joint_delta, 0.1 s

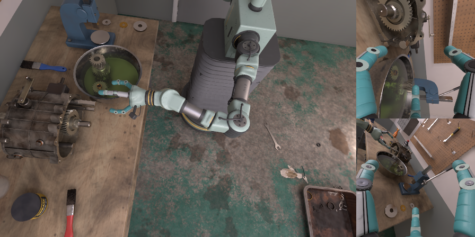R joints 69 41 -11 131 -123 85 -102, 448 -123 344, 59 81 -7, 80 -56 21, 142, tips 0 -82 147, 71 41 147, -71 41 147. L joints 77 83 -74 105 -157 26 76, 617 501 164, 99 -2 -15, 14 37 92, 117, tips 0 66 146, 57 -33 146, -57 -33 147. Torso joints 269. Camera 384 857 839, -6 -39 -92, -99 -8 10

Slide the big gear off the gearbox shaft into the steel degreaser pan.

R499500500499500500500500 L416517545435421381665501t500500500i500500500m500500500
